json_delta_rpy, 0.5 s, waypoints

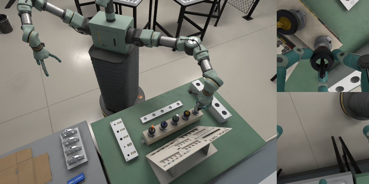R 397 -334 238, 0 0 -100, 0 100 0, 142, tips 0 -82 147, 71 41 147, -71 41 147. L 332 722 160, 0 0 -100, -87 -49 0, 36, tips 0 26 146, 24 -14 146, -21 -13 146. Base. Camera 972 519 1044, -56 -19 -80, -32 95 1

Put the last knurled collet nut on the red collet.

{"right": {"position": {"x": -0.1, "y": -0.3, "z": -0.1}}, "left": {"position": {"x": -0.3, "y": -0.4, "z": -20.7}, "rotation": {"roll": 0.0, "pitch": -0.1, "yaw": 0.0}, "grip": 0.15, "thumb": {"thumb_x": 0.0, "thumb_y": -7.9, "thumb_z": -3.0}, "index": {"index_x": -10.4, "index_y": 6.5, "index_z": -4.0}, "middle": {"middle_x": 10.7, "middle_y": 6.6, "middle_z": -4.1}}, "base": {"forward": -0.1, "left": 0.0, "turn_left": 0.0}}
